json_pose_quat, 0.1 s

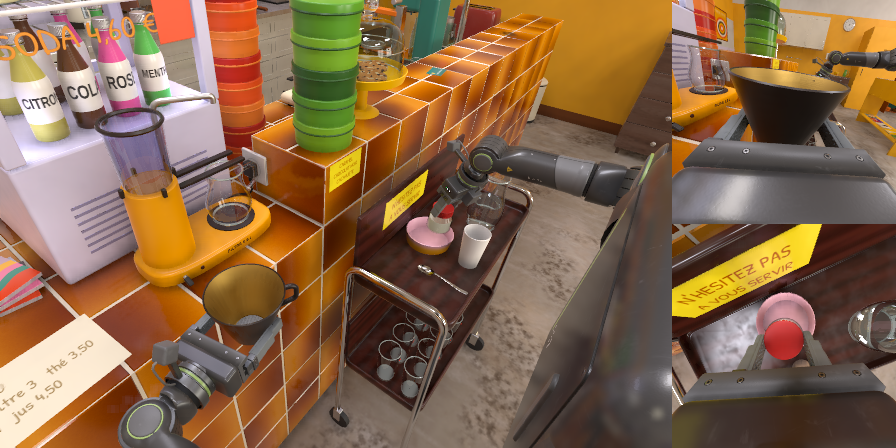R 441 -589 874, 35 -12 -93, -34 -94 0, 53. L 531 -2 941, 17 -98 4, -98 -17 6, 93. Camera 181 255 1472, 45 -64 -62, -79 -61 4
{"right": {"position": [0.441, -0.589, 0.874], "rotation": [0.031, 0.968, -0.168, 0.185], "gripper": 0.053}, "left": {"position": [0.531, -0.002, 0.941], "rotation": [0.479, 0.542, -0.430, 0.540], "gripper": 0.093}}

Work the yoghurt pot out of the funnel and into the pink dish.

{"right": {"position": [0.450, -0.592, 0.851], "rotation": [0.031, 0.968, -0.169, 0.185], "gripper": 0.044}, "left": {"gripper": 0.084}}
